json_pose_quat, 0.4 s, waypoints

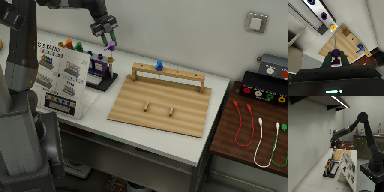R 357 -419 1096, -20 -24 -95, 29 -94 18, 27. Base. Camera -1065 -189 2095, 71 -19 -67, -25 -97 1
{"arm": {"position": [0.357, -0.419, 1.096], "rotation": [0.109, 0.978, 0.133, -0.119], "gripper": 0.027}, "base": [0.000, 0.000, 0.000]}

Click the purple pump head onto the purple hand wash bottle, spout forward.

{"arm": {"position": [0.437, -0.383, 1.122], "rotation": [0.116, 0.896, 0.305, -0.301], "gripper": 0.025}}
